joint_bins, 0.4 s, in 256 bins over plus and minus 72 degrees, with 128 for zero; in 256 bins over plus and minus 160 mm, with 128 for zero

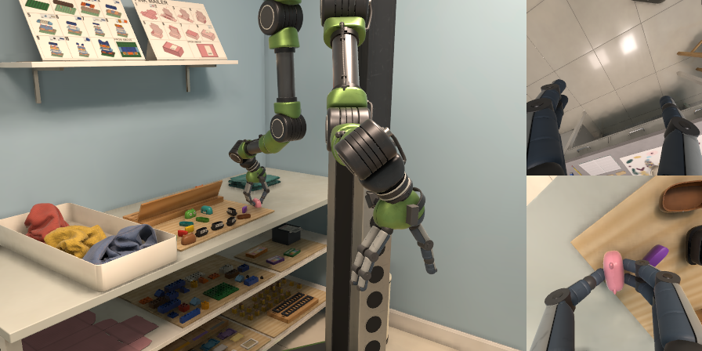R joints 74 -12 86 -39 -85 -71, 86 -490 46, 0 0 -100, 100 8 0, 20, tips 0 -19 144, 12 18 147, -12 18 147. L joints 65 32 67 -39 -113 -76, 254 740 270, 0 0 -100, -100 0 0, 126, tips 0 75 145, 12 -74 147, -12 -74 147. Torso joints 815. Base. Camera 732 1392 632, -33 -92 -23, -94 34 -1

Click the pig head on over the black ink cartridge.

111 129 139 128 134 101 11 128 128 128 128 128 128 128 128 128 128 128 128 128 128 128 255 128 128 128 128 128 128 128 128 128 128 128 128 128
